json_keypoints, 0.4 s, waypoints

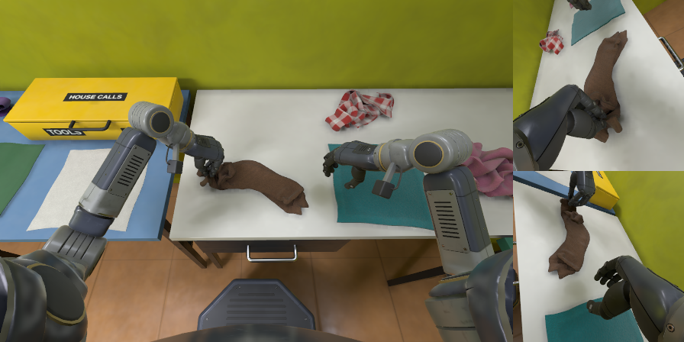R 402 -212 888, 0 0 -100, 70 71 0, 40, tips 15 19 125, 21 75 125, 4 74 125, -13 75 122, -28 77 109. L 453 133 836, -5 15 -99, -31 94 16, 0, tips 15 -38 124, 21 -51 126, 3 -48 125, -13 -47 122, -28 -49 110. Base. Head 0 58. Camera 102 0 1405, 53 0 -85, 0 -100 0
{"right": {"points": [402.2, -211.4, 1008.3, 380.5, -233.0, 888.5, 422.8, -190.3, 888.2], "thumb": [14.8, 19.2, 124.7], "index": [21.4, 74.5, 125.4], "middle": [4.2, 74.2, 125.4], "ring": [-12.9, 75.2, 121.8], "little": [-27.8, 76.9, 109.1]}, "left": {"points": [458.2, 115.1, 954.3, 449.5, 142.7, 837.4, 455.7, 123.9, 834.2], "thumb": [14.9, -38.5, 124.4], "index": [21.3, -51.0, 125.8], "middle": [3.1, -47.5, 125.5], "ring": [-12.7, -46.9, 121.7], "little": [-28.0, -48.9, 109.6]}, "base": [0.0, 0.0, 0.000], "head": [-0.001, 1.012]}

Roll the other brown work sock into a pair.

{"right": {"points": [402.3, -211.3, 1008.2, 380.6, -232.9, 888.3, 423.0, -190.2, 888.0], "thumb": [14.9, 19.3, 124.7], "index": [21.4, 74.6, 125.3], "middle": [4.3, 74.9, 125.4], "ring": [-13.0, 75.4, 121.9], "little": [-27.7, 77.1, 109.0]}, "left": {"points": [470.2, 78.5, 967.9, 457.4, 118.5, 855.0, 463.5, 100.2, 849.6], "thumb": [20.7, -80.3, 100.1], "index": [18.2, -24.9, 112.9], "middle": [5.6, -34.9, 118.1], "ring": [-12.7, -46.8, 121.7], "little": [-27.9, -48.9, 109.6]}, "base": [-0.1, -0.1, 0.000], "head": [0.001, 1.012]}
